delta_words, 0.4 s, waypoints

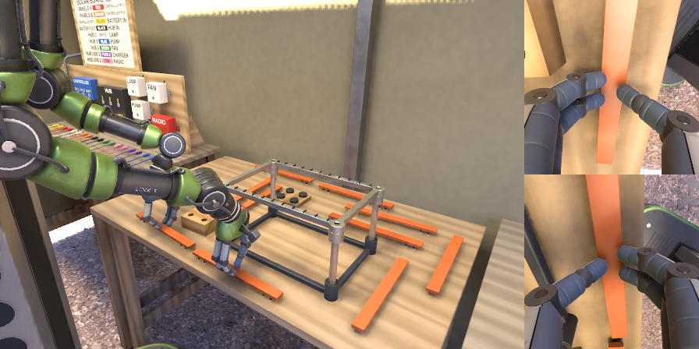R -75 525 695, -1 100 -2, -63 -2 -77, 10, tips 0 -13 144, 12 14 146, -12 14 146. L -303 525 901, 3 100 2, -68 3 -74, 10, tips 0 14 144, 12 -14 146, -12 -14 146. Base. Camera 557, 0 38 92, 100 1 0

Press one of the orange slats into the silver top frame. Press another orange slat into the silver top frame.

R up 41 near 7 ccw 4 close 10t500513494i500489496m500489496 L left 1 up 36 away 3 ccw 4 close 10t500488495i500509496m500510497 B500500500
